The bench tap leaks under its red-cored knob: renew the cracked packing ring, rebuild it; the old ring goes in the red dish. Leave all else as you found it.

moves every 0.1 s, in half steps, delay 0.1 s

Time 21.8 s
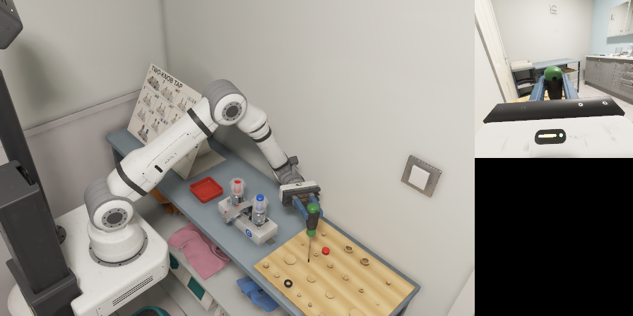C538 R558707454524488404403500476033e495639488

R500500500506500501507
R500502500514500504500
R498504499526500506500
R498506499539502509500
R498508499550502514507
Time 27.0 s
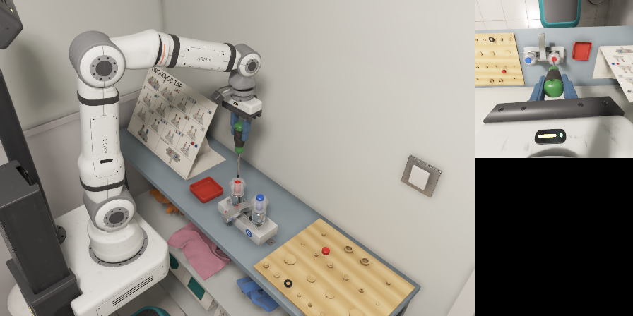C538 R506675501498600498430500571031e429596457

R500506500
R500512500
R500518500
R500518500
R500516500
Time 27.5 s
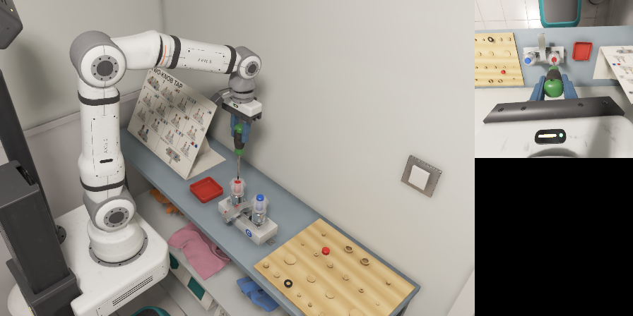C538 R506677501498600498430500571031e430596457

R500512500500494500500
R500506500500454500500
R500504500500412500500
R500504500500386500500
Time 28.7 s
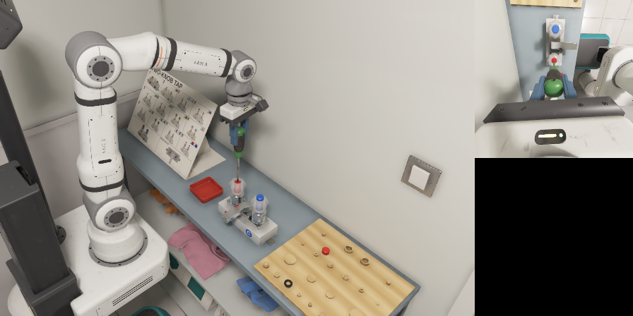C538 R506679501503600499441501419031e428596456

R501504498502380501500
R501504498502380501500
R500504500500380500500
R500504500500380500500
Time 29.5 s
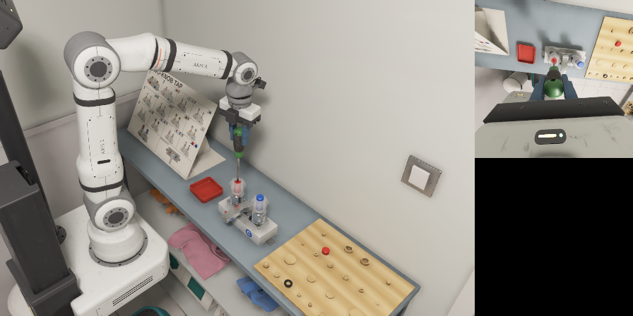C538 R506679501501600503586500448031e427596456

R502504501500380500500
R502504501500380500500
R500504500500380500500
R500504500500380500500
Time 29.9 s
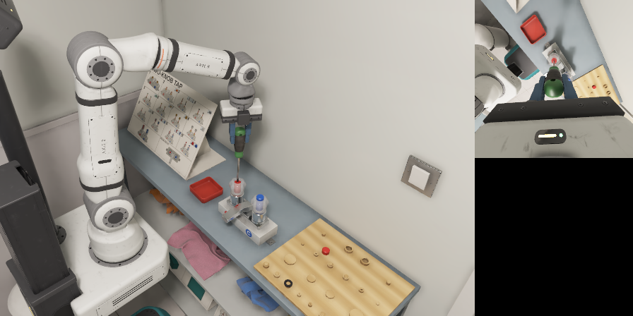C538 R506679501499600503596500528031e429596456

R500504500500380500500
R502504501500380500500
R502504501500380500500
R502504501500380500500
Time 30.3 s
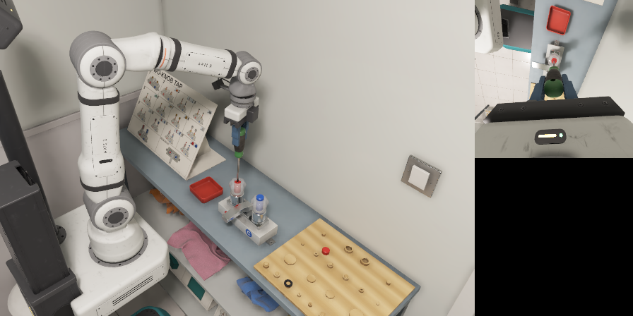C538 R506679501497600501544500590031e430596457

R500504500500388500500
R500504500500426500500
R500504500500468500500
hold
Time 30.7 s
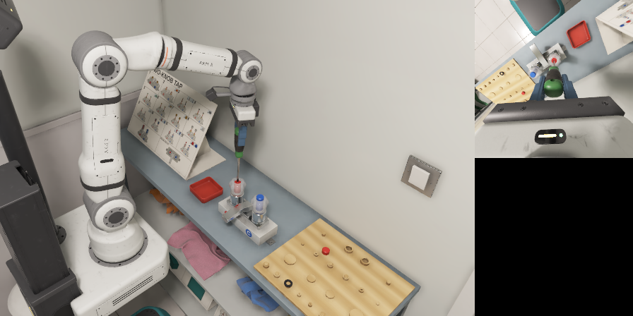C538 R506679501497600499475500597031e431596458

hold
R500498500
R500492500500508500500
R501492498500548500500
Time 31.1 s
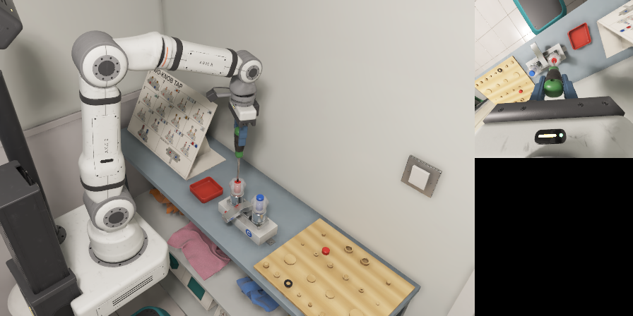C538 R507679501497600499472500596031e431596458

R499494497498592499500
R498498499498618499500
R500500500498624499500
R500500500500624500500
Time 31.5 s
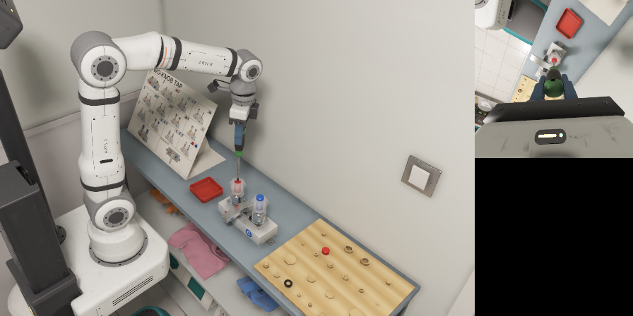C538 R506678501497600500534501594031e430596457

R499500497500624500500
R498498499498624499500
R498498499498626499500
R499498502498624499500
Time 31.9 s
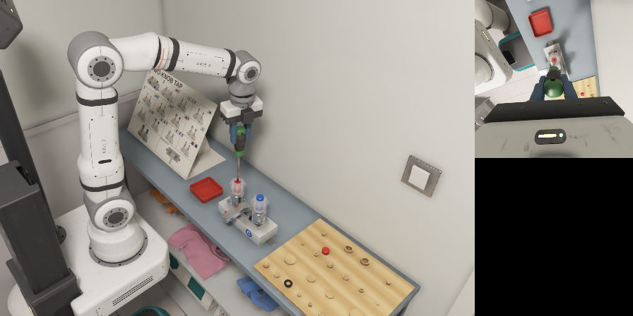C538 R506678501499600502594500535031e429596456

R500500500500624500500
R500500500500624500500
R498500499500626500500
R497500501500626500500
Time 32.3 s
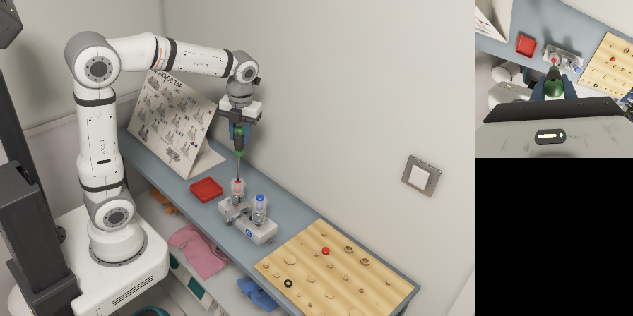C538 R506678501501600503587500451031e427596456

R499500502500624500500
R499498502498624499500
R500498500498624499500
R499498502500624500500
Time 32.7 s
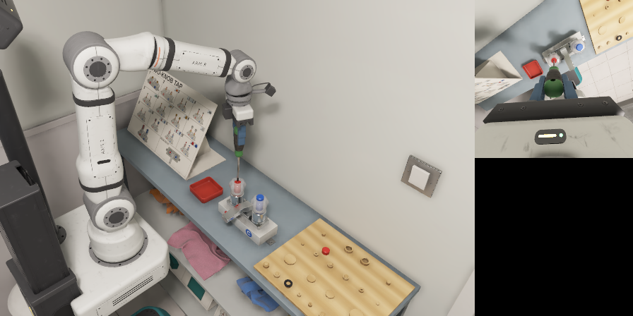C538 R506678501503600501518500402031e427596455

R500500500500626500500
R502500501500626500500
R502500501500624500500
R502500501500624500500
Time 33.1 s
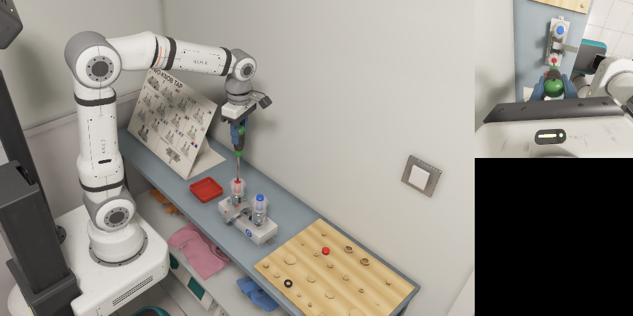C538 R506678501503600498436500423031e427596456

R500500500500616500500
R500504500498576499500
R500508500500524500500
R500508500500458500500
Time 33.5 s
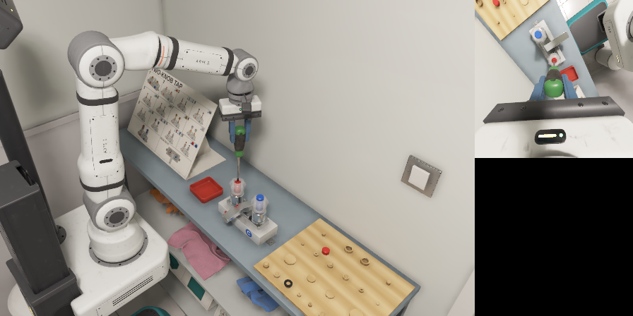C538 R506679501501600497403500477031e429596457

R500504500500408500500
R498504499500380500500
R498504499502374501500
R500504500502374501500
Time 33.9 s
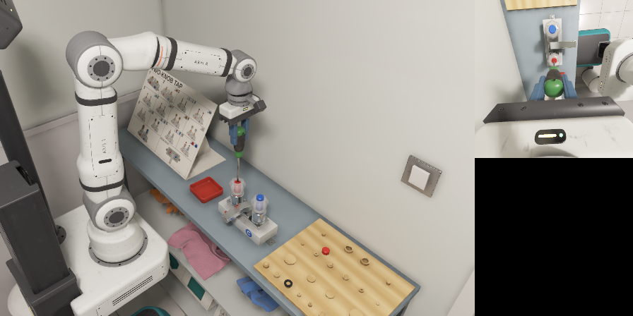C538 R506679501503600498434500425031e428596456

R500504500500374500500
R500504500500374500500
R501504498502374501500
R501504498502372501500
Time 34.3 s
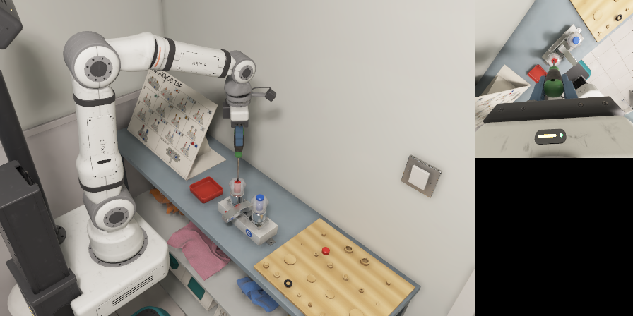C538 R506679501503600501514500401031e427596456

R501504498500372500500
R500504500500374500500
R501504498500374500500
R501504498500372500500
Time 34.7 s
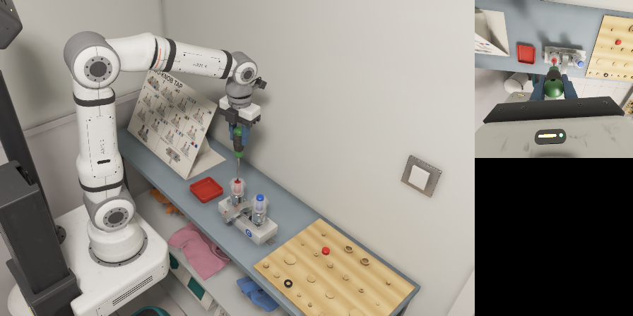C538 R506679501502600503578500438031e427596456

R501504498500372500500
R500504500500374500500
R502504501500374500500
R502504501500374500500
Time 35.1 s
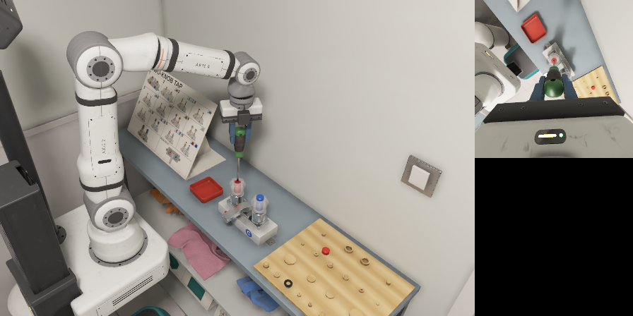C538 R506679501499600503595500530031e428596456

R502504501500374500500
R500504500500372500500
R500504500500372500500
R500504500502372501500
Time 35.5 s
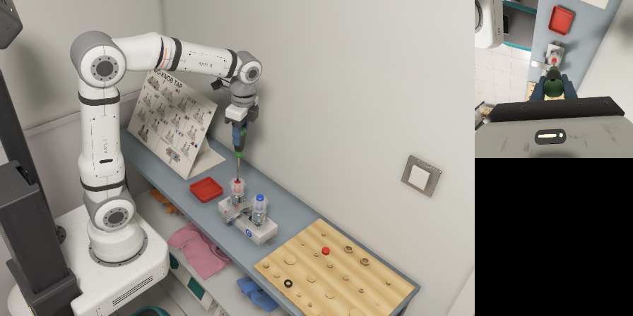C538 R506679501497600501538501593031e430596457

R503504499502382501500
R500504500500422500500
R500504500500466500500
hold
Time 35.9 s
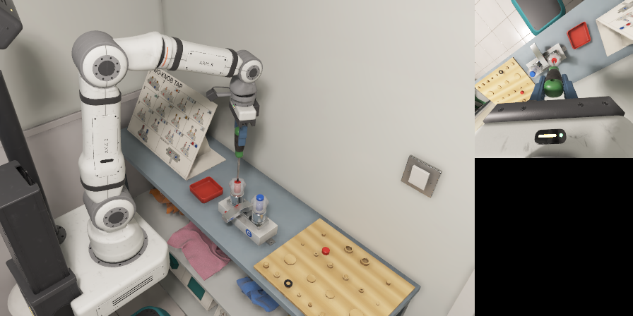C538 R506679501497600499473500596031e431596458

hold
hold
R500498500
R500492500500506500500
R500492500500548500500
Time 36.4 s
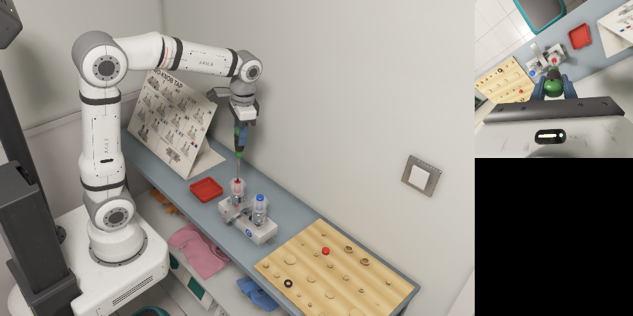C538 R507679501497600499472500596031e431596458

R498494499498592499500
R499498497498618499500
R501500498498624499500
R500500500498624499500
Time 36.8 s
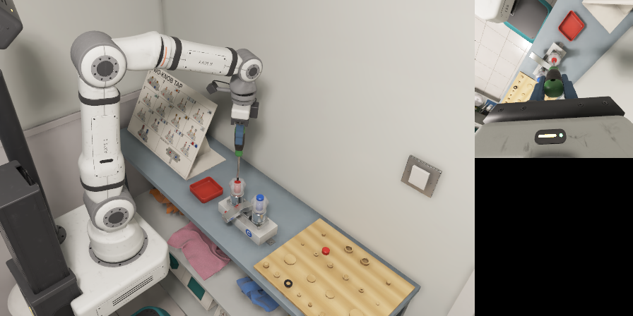C538 R506678501497600500524501597031e430596457

R500500500498624499500
R498500499500624500500
R498498499500626500500
R498498499500626500500
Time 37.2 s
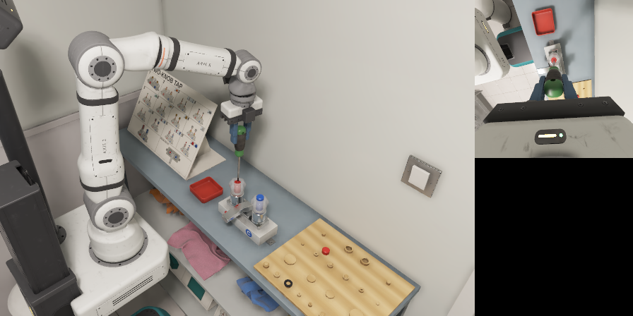C538 R506678501498600502590500545031e429596456

R500498500498624499500
R500500500498624499500
R499500502500624500500
R497500501500624500500
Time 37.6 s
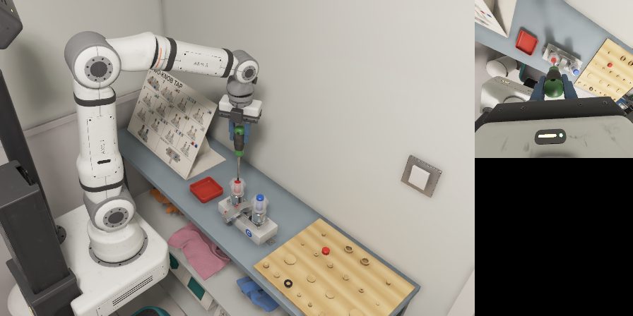C538 R506678501501600503592500460031e427596456

R497500501500624500500
R500500500500626500500
R500498500500626500500
R500498500500624500500
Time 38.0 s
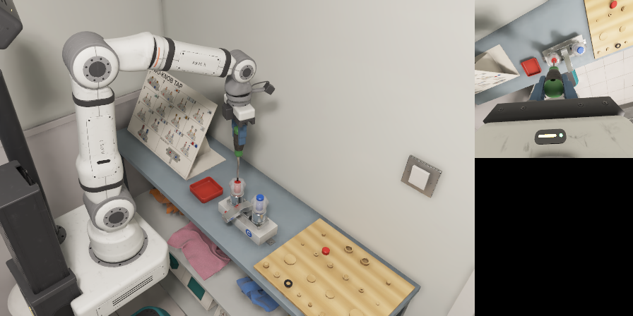C538 R506678501503600501529501404031e427596455

R499498502500624500500
R501500503497624501500
R502500501497626501500
R502500501500626500500
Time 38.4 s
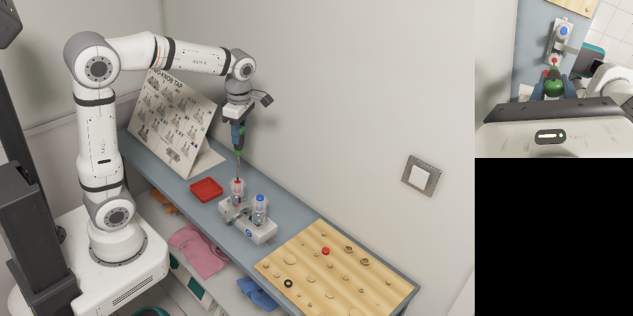C538 R506678501503600499446500416031e427596456

R500500500501616498500
R498504499501576498500
R500510500500524500500
R500508500500458500500
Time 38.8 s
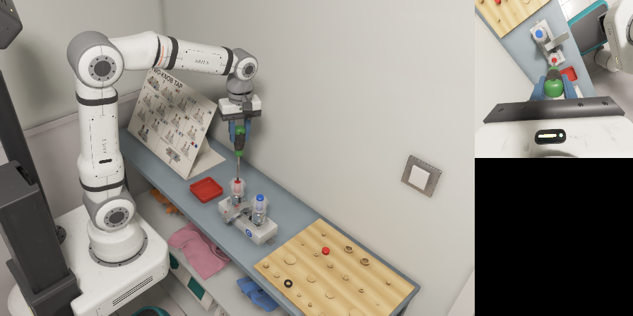C538 R506678501501600497403501476031e429596457

R500504500500408500500
R500504500500380500500
R500504500500374500500
R500504500502374501500
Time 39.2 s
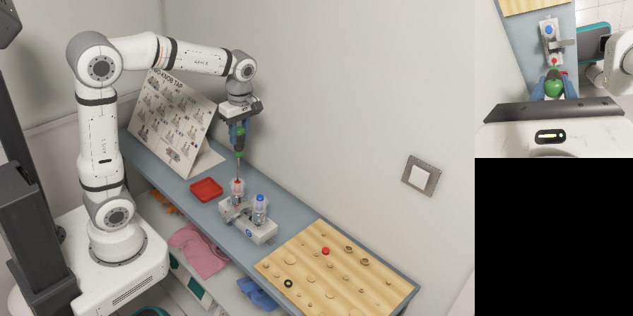C538 R506679501502600498426500433031e428596456

R499504497502374501500
R501504498502372501500
R501504498500372500500
R500504500500374500500
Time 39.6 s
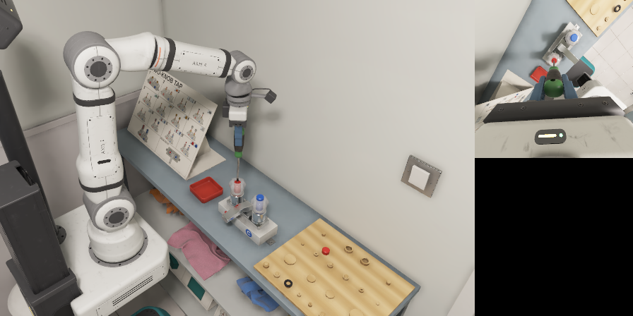C538 R506679501503600501503501400031e427596456

R500504500500374500500
R501504498500372500500
R501504498500372500500
R501504498500374500500
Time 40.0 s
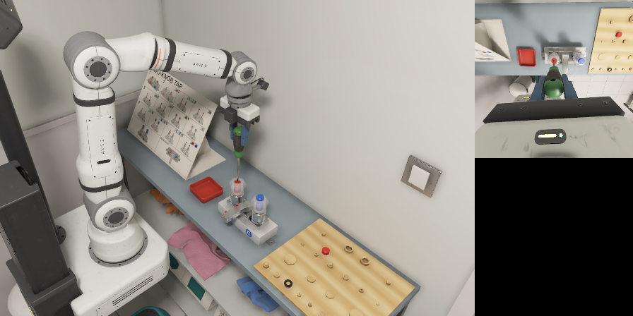C538 R506679501502600503579501438031e427596456

R501504498500374500500
R502504501500374500500
R502504501500372500500
R500504500500372500500
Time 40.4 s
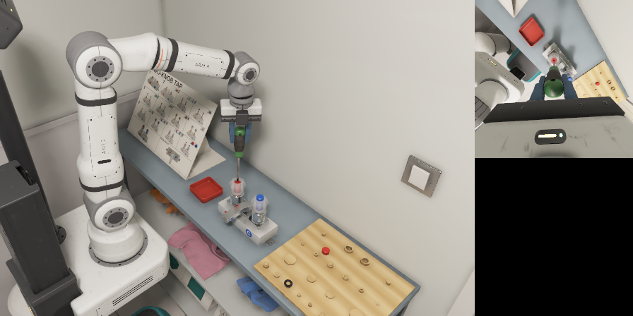C538 R506679501499600503598500520031e428596456

R501504498500374500500
R500504500500374500500
R502504501500374500500
R502504501500372500500
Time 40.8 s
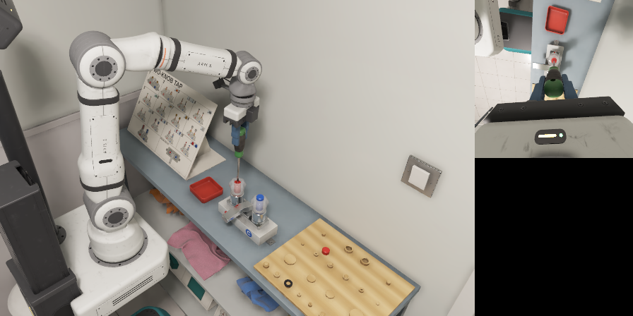C538 R506679501497600501548500588031e430596457

R500504500502380501500
R500504500500420500500
hold
hold
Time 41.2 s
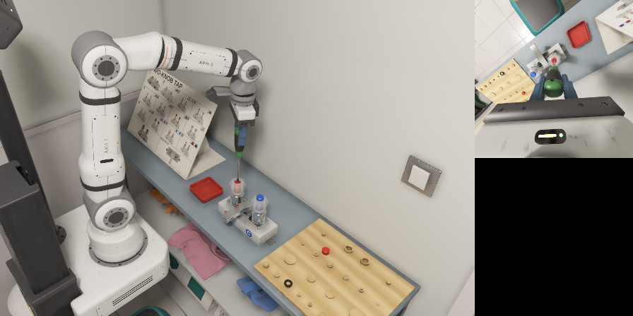C538 R506679501497600499475500597031e430596458

hold
R501498498
R500492500500506500500
R500490500500546500500
R500494500500592500500
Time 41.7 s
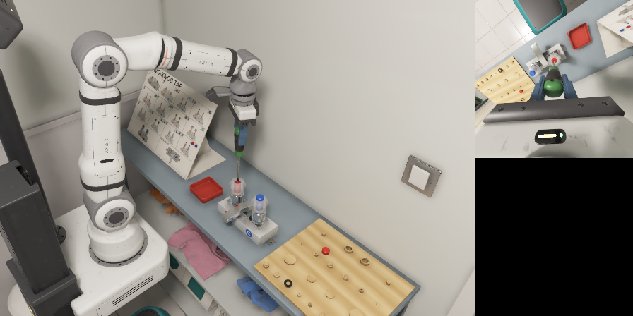C538 R506678501497600499473501596031e430596457

R501498498500620500500
R501500498498624499500
R499500497498624499500
R498500499498624499500
